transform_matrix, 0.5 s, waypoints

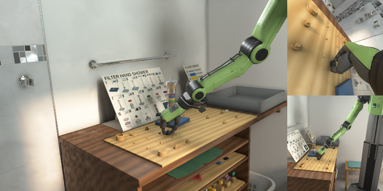R 478 -442 26, -1 -41 -91, 100 -1 0, 12, tips 15 28 125, 15 66 126, 6 43 74, -10 41 66. Base. Camera 880 569 427, -28 -94 -21, -95 29 -6
matrix: 0.012 1.000 -0.007 0.478 0.914 -0.013 -0.406 -0.442 -0.406 -0.001 -0.914 0.026; gripper: 0.012; thumb: 0.015 0.028 0.125; index: 0.015 0.066 0.126; middle: 0.006 0.043 0.074; ring: -0.010 0.041 0.066
base: 0.000 0.000 0.000

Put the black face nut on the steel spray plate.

matrix: 0.028 1.000 -0.014 0.477 0.913 -0.031 -0.406 -0.443 -0.406 -0.001 -0.914 0.047; gripper: 0.000; thumb: 0.016 0.046 0.119; index: 0.018 0.047 0.119; middle: 0.006 0.044 0.069; ring: -0.010 0.041 0.061
